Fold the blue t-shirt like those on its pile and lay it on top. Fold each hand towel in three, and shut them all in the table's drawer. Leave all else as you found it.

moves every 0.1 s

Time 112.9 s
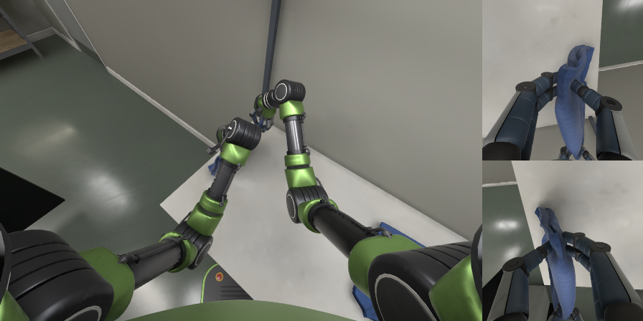C558 R520656393494600506578509438007t500483644i512506647m488507646e547640300 L487656355493600506443491581004t500517645i512495647m488497646e463651276 E500557

R499473499e500472502 L500473499e500473502
R499472499e500472502 L500472499e501473502
R499473498e500473502 L500474499e500473502
R500473498e500473502 L500474499e500473502
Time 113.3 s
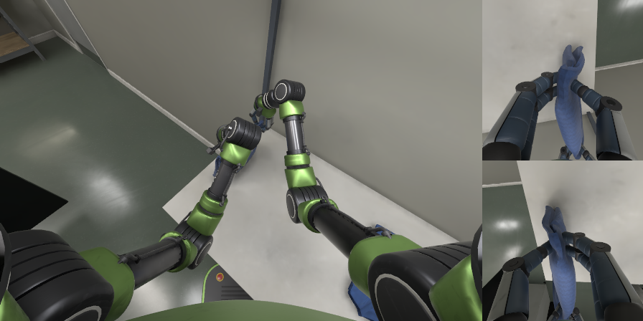C558 R520656393494600506578509438007t500483644i512506647m488507646e547640300 L487656355493600506443491581004t500517645i512495647m488497646e463651276 E500557

R500474498e500473502 L499474498e500473501
R500474499e500472502 L499473498e500473501
R500473499e500472502 L499473498e500473501
R500472499e500472502 L500472499e501472502
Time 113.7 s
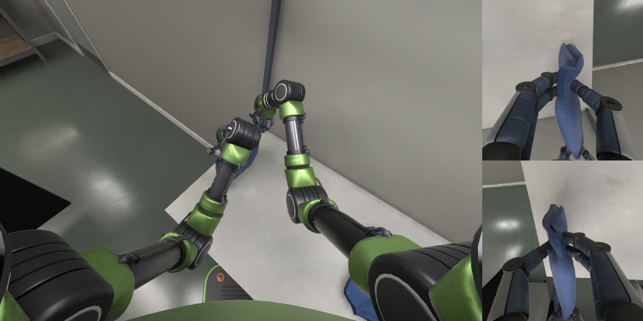C558 R520657393494600506578509438007t500483644i512506647m488507646e547640300 L487657355493600506443491581004t500517645i512495647m488497646e463651275 E500557

R500472499e500472502 L500473499e500472502
R500473499e500472502 L500473499e500472502
R499476499e500473501 L500477499e499473500
R499482498e500477500 L499482499e499477499
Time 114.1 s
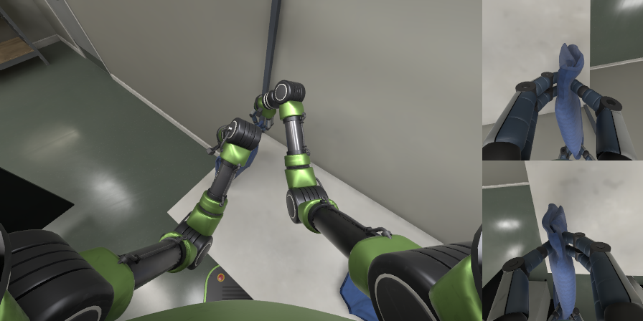C558 R520657393494600506578509438007t500483644i512506647m488507646e547640300 L487657355493600506443491581004t500517645i512495647m488497646e463651275 E500557

R499489498
L499495498
hold
hold
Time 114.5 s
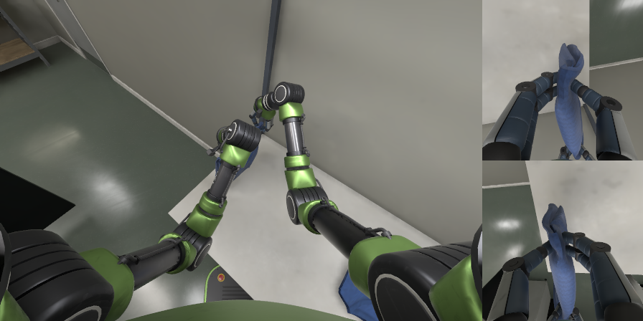C558 R520658393494600506578509438007t500483644i512506647m488507646e547639300 L487658355493600506443491581004t500517645i512495647m488497646e462650275 E500557

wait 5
L500499499
R500499499
hold
hold
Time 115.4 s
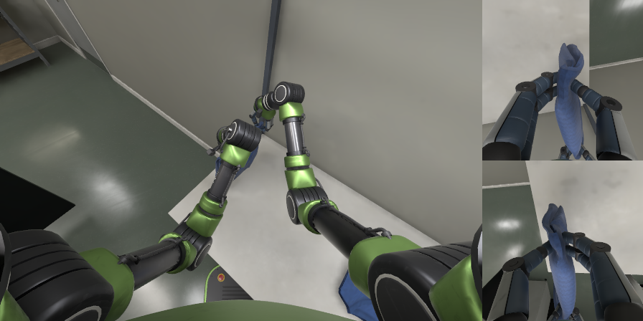C558 R520658393494600506578509438007t500483644i512506647m488507646e547639300 L487658355493600506443491581004t500517645i512495647m488497646e462650275 E500557

R502499496 L500499497
R504498492500502500500 L500499495499502500500
R507499487499503500500 L500499493499504499500
R509499483499505500500 L501499491499505499500
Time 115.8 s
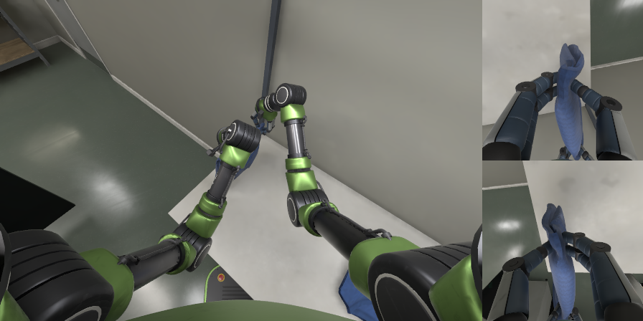C558 R522658390494600506576508436007t500483644i512506647m488507646e548640298 L487658353494600505445492583004t500517645i512495647m488497646e462651274 E500557

R511499479499506500500 L501499488500506499500
R513499475499507499500 L502499487499508500500
R514498473499508499500 L502499486499509500500
R515499471499508499500 L503499486499509500500
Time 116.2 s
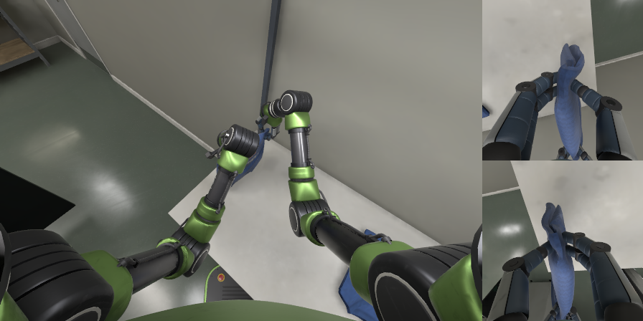C558 R526658382495600505571507430007t500483644i512506647m488507646e549644292 L488658350495600505452493588004t500517645i512495647m488497646e461652271 E500557

R515499471499508499500 L503499486499509499500
R515499471499508499500 L503499486499509499500
R514499471499509499500 L503499486499509499500
R514499471498509499500 L504499487499509499500
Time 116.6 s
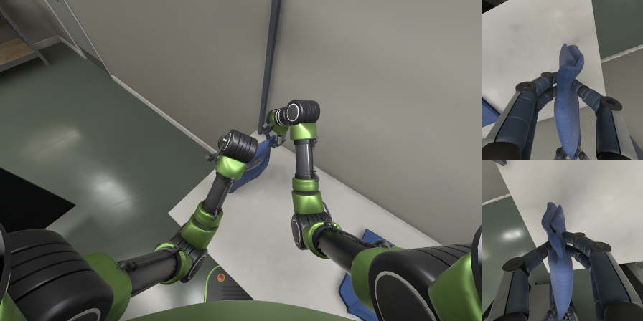C558 R531658373496600505563506423007t500483644i512506647m488507646e551648284 L489658345496600504462494592004t500517645i512495647m488497646e459653268 E500557

R514499471498509499500 L504499487499509499500
R514499471499508499500 L504499487499509499500
R513499471499508499500 L504499487499509500500
R513499471499508500500 L504499487499509500500
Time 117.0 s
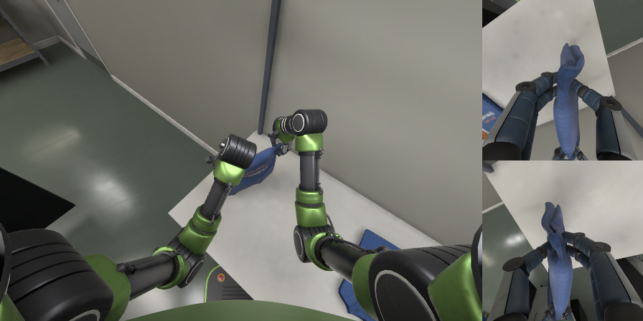C558 R535658365497600504557505418007t500483644i512506647m488507646e552652276 L491658342497600504470496595004t500517645i512495647m488497646e458654265 E500557

R513499471499509500500 L505499487499509499500
R512499470498509499500 L505500487499508499500
R512499470498508499500 L506499487499509499500
R511499470498508499500 L506499488499509500500
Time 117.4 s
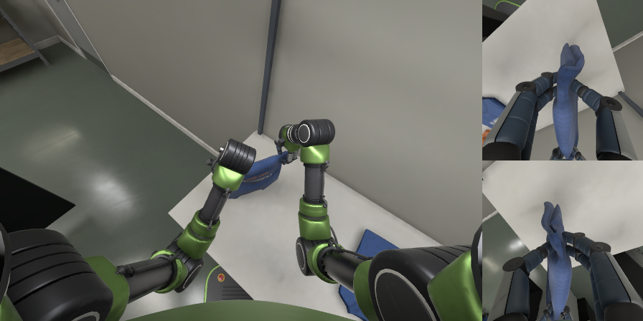C558 R540658354498600502547503412006t500483644i512506647m488507646e553654269 L493658337498600503481497598004t500517645i512495647m488497646e457655263 E500557

R512499470499508499500 L506499488499509499500
R512499470499509499500 L506499488499509499500
R511500469499509499500 L506499488499509499500
R511499469499509499500 L507499488499509499500
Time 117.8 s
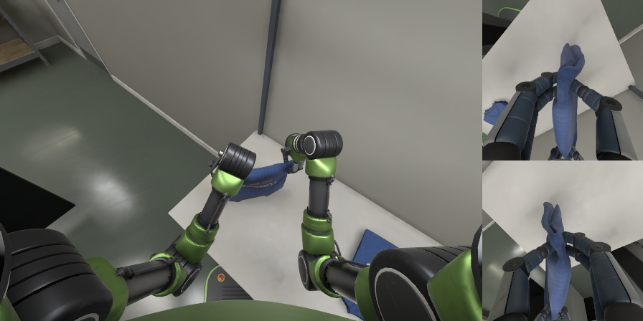C558 R544658344499600502538502408006t500483644i512506647m488507646e554656260 L495658334499600501492498600004t500517645i512495647m488497646e456655261 E500557

R510499469499508499500 L507499488499509499500
R510499470499508499500 L507499488499509499500
R508500473499507500500 L507500489499508500500
R507500476499507500500 L506500490499507500500
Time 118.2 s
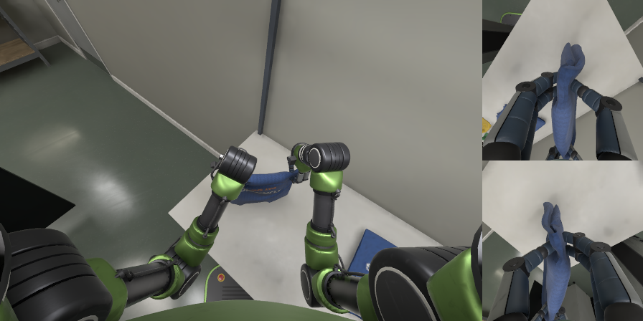C558 R548658334499600501530501405006t500483644i512506647m488507646e554657251 L498658330500600500502500600004t500517645i512495647m488497646e455655260 E500557

R506499482499505500500 L505500492499505500500
R504499486499504499500 L503499494500504499500
R502499491499503499500
hold
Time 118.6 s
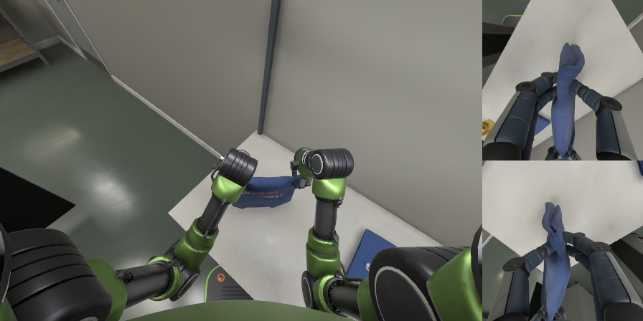C558 R549658330500600500526500403006t500483644i512506647m488507646e554657247 L499658329501600500506500600004t500517645i512495647m488497646e455656259 E500557

R500499498
hold
hold
hold
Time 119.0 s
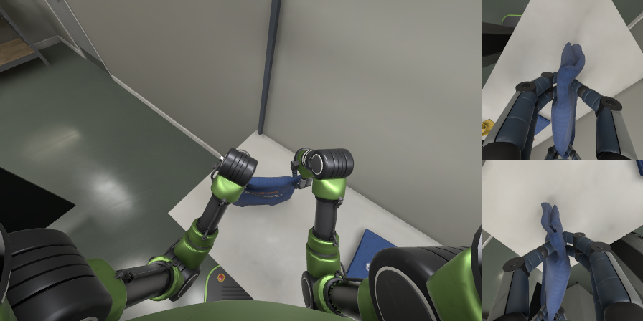C558 R549658330500600500525500403006t500483644i512506647m488507646e554657247 L499658329501600500506500600004t500517645i512495647m488497646e455656259 E500557

hold
hold
hold
B499499499
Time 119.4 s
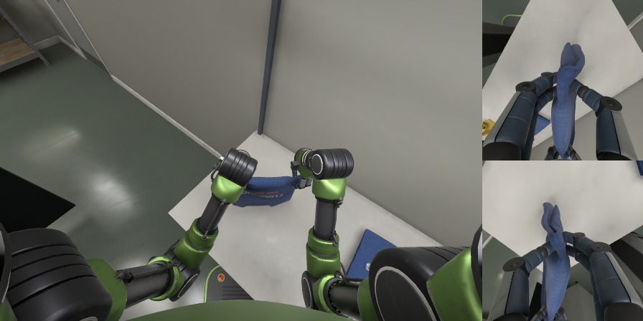C558 R549658330500600500525500403006t500483644i512506647m488507646e554657247 L499658329501600500506500600004t500517645i512495647m488497646e455656259 E500557

B495495492
B488489480
L502499497500500501500 B480481467
B472474456
